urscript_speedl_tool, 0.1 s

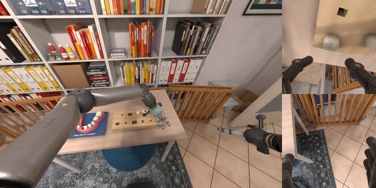R 504 480 255, 9 73 67, 100 -5 -8, 126, tips 0 -75 145, 23 74 147, 0 74 147, -23 74 147. L 141 603 441, 44 89 13, -30 1 95, 58, tips 0 39 145, 23 -100 131, 0 -37 147, -23 -102 129. Base. Camera 1441, 0 66 75, 100 0 0

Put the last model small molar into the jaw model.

speedl(in_tool([0.000, 0.000, 0.000, 0.00, 0.00, 0.00]), a=5) # right
rq_move(0) # right
set_thumb([0.000, 0.000, 0.000]) # right
set_index([0.000, 0.000, 0.000]) # right
set_middle([0.000, 0.000, 0.000]) # right
set_ring([0.000, 0.000, 0.000]) # right
speedl(in_tool([0.032, 0.001, 0.059, 0.00, 0.00, 0.00]), a=5) # left
rq_move(148) # left
set_thumb([0.000, -0.050, 0.000]) # left
set_index([0.000, 0.000, 0.000]) # left
set_middle([0.000, 0.039, -0.001]) # left
set_ring([0.000, 0.000, 0.000]) # left
set_base([0.000, 0.000, 0.00])
